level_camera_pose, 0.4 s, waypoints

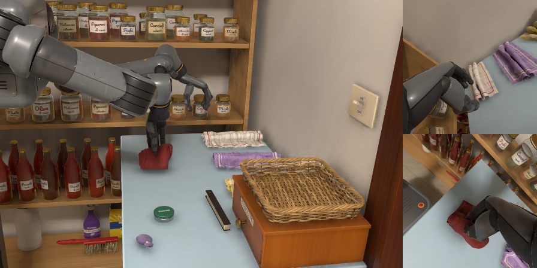R -132 560 1295, 10 91 -40, -20 41 89, 5, tips 17 38 123, 25 59 125, 6 60 124, -13 56 122. L 6 479 1520, 8 100 1, -95 8 -29, 42, tips 16 -17 123, 26 -75 125, 6 -76 125, -15 -76 121. Base. Camera 630, 1 36 93, 100 -4 0
R467640574510591460480541589005t500500500i500500500m500500500r500500500 L502620630508600501405508471042t500500500i500500500m500500500r500500500 B500500500

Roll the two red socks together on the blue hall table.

R466642579515586450478552583000t504529486i498482493m500491496r500498499 Lt500500501m500501500
